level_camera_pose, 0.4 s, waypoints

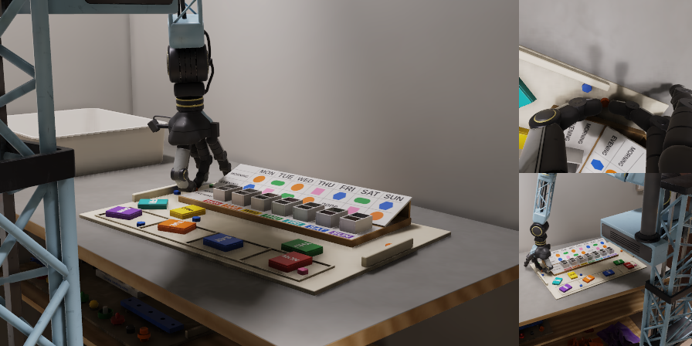R -144 381 1569, 3 100 7, 38 -7 92, 8, tips 0 -18 158, 30 111 167, 0 14 160, -30 114 166. Camera 1199, 0 22 98, 100 0 0
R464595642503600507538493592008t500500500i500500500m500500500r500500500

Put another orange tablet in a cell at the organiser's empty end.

R469588636501600506516494599000t500503499m500496498r500497501
